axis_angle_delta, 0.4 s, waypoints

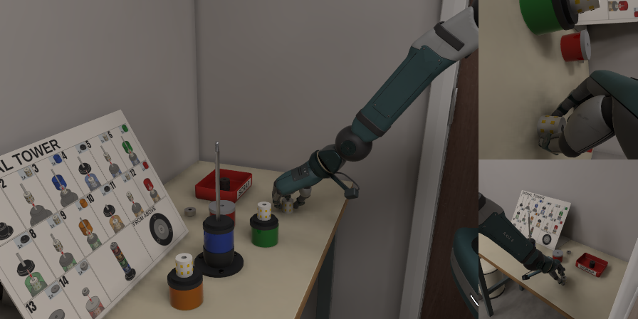R 485 -201 19, 12 -53 -84, 98 22 0, 13, tips 15 26 125, 15 66 126, 6 43 74. Camera 483 840 506, 11 -93 -34, -99 -11 0

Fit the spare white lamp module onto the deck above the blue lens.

position: 0.0 0.0 0.0; rotation: 0.65 -0.26 0.71 0.2; gripper: 0.0; thumb: 0.1 1.4 -0.4; index: 0.3 -1.5 -0.5; middle: 0.0 0.1 -0.2
